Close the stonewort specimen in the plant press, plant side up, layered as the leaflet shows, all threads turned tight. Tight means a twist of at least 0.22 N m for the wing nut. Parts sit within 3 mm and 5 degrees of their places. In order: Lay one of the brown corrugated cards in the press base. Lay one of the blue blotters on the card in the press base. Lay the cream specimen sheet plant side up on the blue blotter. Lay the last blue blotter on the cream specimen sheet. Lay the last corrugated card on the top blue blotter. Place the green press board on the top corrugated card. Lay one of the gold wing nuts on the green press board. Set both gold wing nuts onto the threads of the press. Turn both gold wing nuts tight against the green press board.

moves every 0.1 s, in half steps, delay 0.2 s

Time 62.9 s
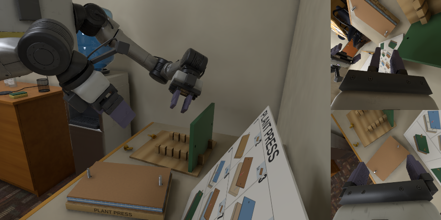C518 R473535359545578543567502425094e373516335 L514545405470576442594533495027e499529505

L559484524525542461500
L558494526524542462500
L549508520521536468500
L539522517517528475500
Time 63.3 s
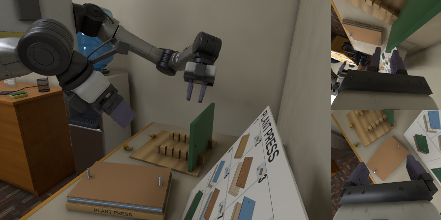C518 R473535359545579543567502425094e373516335 L526541409480591464595509469027e506519499

L523530510511518485500
L513530506507510493500
L504526504
L501516501
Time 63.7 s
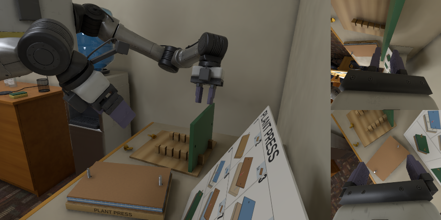C518 R473535359545579543567502425094e373516335 L532546412487596475589501455027e507517497

hold
L499502499
hold
hold
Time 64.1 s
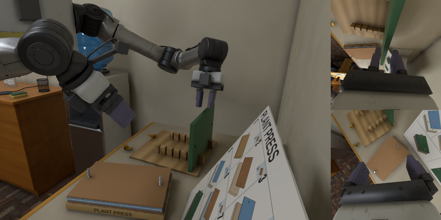C518 R473535359545579543567502426094e373516335 L532548412487596476589500455027e506518497

L500512500499500499500
L500524500499498499500
L499538499
L499542499
L499540499
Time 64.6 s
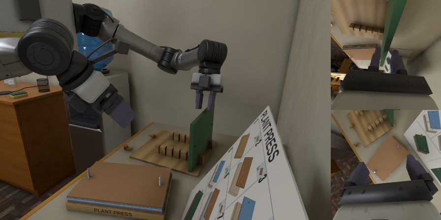C518 R473535359545579543567502426094e373516335 L532551412488596475590500456027e505520498

L500532500500500500473
L501520501
hold
hold
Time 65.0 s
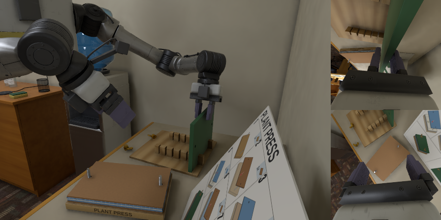C518 R473535359545579543567502425094e373516335 L532559412488596475590500456027e504522497

hold
hold
hold
hold
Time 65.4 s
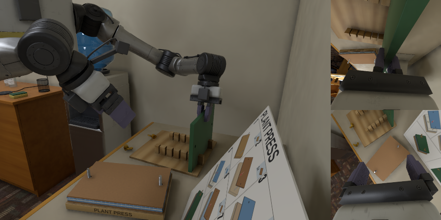C518 R473535359545579543567502426094e373516335 L532560412488596475590500456012e504522497

L500496500
L500478500
L500454500
L499430501499500501500
L494418503496502507500
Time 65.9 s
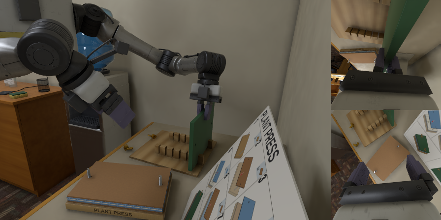C518 R473535359545579543567502425094e373516335 L532556412488596475590500456012e505521498

L483418509491502519500
L472428515483502531500
L457444520474500541500
L447460519468496550500
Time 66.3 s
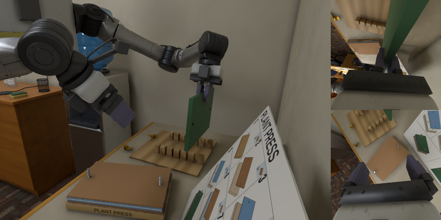C518 R473535359545578543567502425094e373516335 L529539414476592469589508455012e507516500

L443474513464490554500
L443480503463484553500
L443488494465476550500
L447498487470470551500
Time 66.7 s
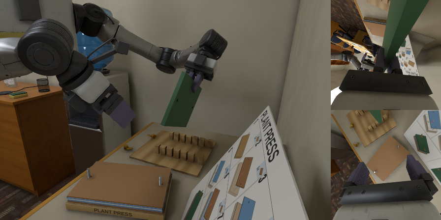C518 R473535359545578543567502426094e373516335 L517533416450567446585528456012e502522510

L450508481474464549500
L455516475478460548500
L458526472481458548500
L458532469484456547500
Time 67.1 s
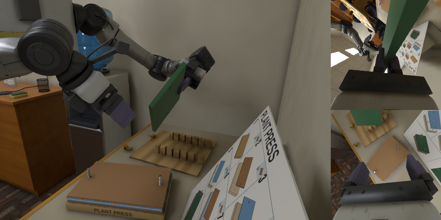C518 R473535359545578543567502426094e373516335 L507534413449536422581550470012e491533518

L457536467487454547500
L460538464488454546500
L459540459489456547500
L454540455488458549500
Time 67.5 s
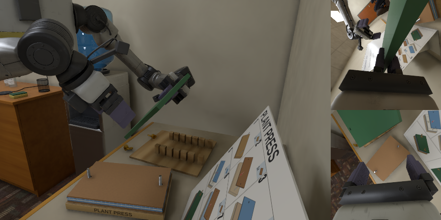C518 R473535359545579543567502426094e373516335 L498541406469513406567574489012e476547521

L448540447488460552500
L445544439491462551500
L443550432497468551500e436546452
L444558428501474550500e399560424
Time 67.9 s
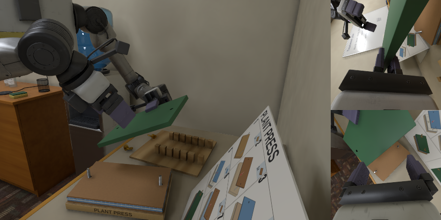C518 R473535359545579543567502426094e373516335 L488550396497501400538593499012e461557518

L449568429506482544500e383560412
L456574435509488535500e400542420
L474568457510494522500
L489554476506498511500
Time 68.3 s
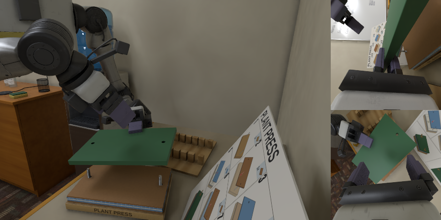C518 R473535359545579543567503425094e373516335 L478564382511506401507600506012e440568502

L498534490503500506500
L498518496
L499506499
hold
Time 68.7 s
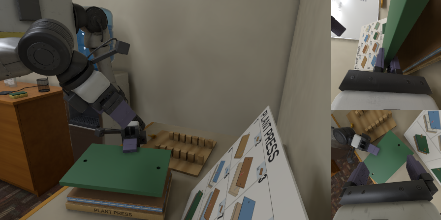C518 R473535359545579543567502426094e373516335 L476573378512510401501599510012e438569498

hold
hold
hold
L500498500497500500500
L503498500
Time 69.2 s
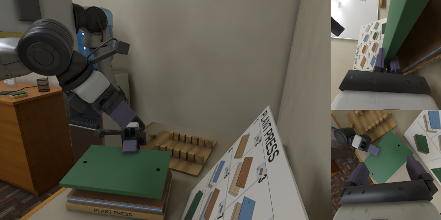C518 R473535359545579543567502426094e373516335 L476573378512510401501599510012e438568499

L507500501499498499500
L507500501
L504504501
L500508500
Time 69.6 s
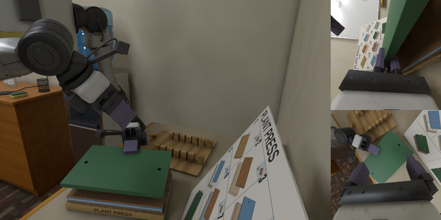C518 R473535359545579543567502425094e373516335 L477573379513509401502600510012e439568499

L500514500
L500518500
L500524500
L500522500
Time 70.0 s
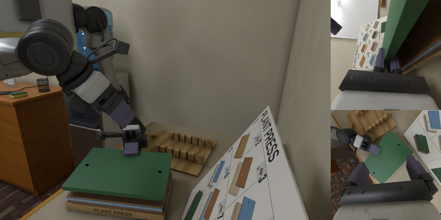C518 R473535359545579543567502425094e373516335 L477576379513509401502600510012e441568500

hold
hold
L499498499
hold
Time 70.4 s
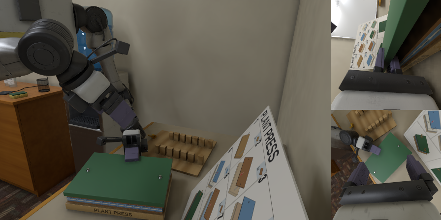C518 R473535359545579543567502425094e373516335 L477580379513510401502599510012e445567501

hold
L501498499500500500510
L501498499500500500508
hold
